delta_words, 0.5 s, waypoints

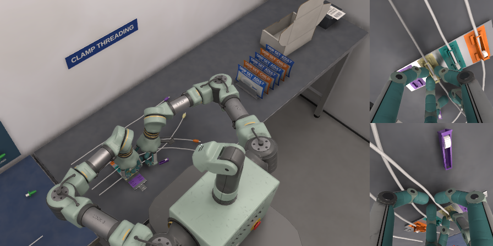R -143 1359 806, -22 95 -21, -32 -27 -91, 13, tips 0 -14 132, 13 7 133, -13 7 132. L -197 1343 748, 2 100 2, -69 -1 72, 10, tips 0 14 147, 9 -8 145, -10 -8 146. Base. Camera 1368, 1 81 59, 100 -2 0

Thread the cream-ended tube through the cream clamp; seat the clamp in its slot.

R right 0 open 1t500501500i500500500m500499500 L left 1 down 1 tipnear 1 open 1t500502500i501499500m500500500 B500500500
